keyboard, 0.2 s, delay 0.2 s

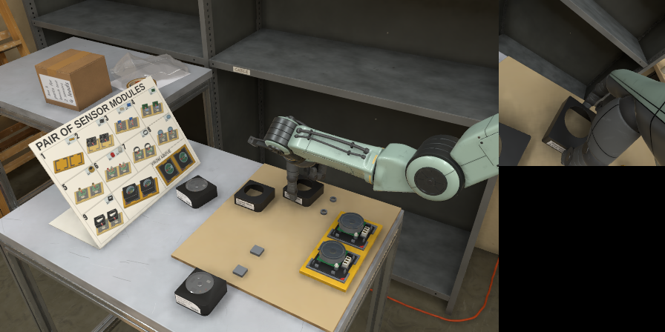R 120 786 1008, 0 100 0, 63 0 77, 49, tips 20 9 149, 20 103 150, 8 52 78, -13 50 70. Base. Camera 829, -2 58 82, 100 3 0

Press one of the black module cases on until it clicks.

> d11 r21 s15 q1 x15
